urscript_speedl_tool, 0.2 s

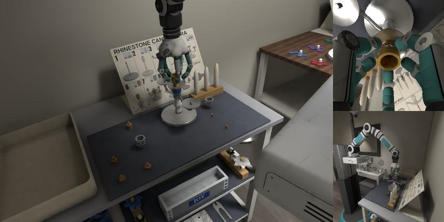R -7 394 761, 0 100 0, -18 0 98, 43, tips 0 -30 147, 28 -9 147, 17 24 147, -18 24 146, -27 -9 146. Base. Camera 1437, -6 59 81, 99 10 0

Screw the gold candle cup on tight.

speedl(in_tool([-0.002, 0.002, -0.001, 0.00, -0.01, -1.95]), a=5)
rq_move(185)
set_thumb([0.000, 0.000, 0.000])
set_index([0.000, 0.000, 0.000])
set_middle([0.000, 0.000, 0.000])
set_ring([0.005, -0.001, 0.000])
set_little([0.000, 0.000, 0.000])
set_base([0.000, 0.000, 0.00])
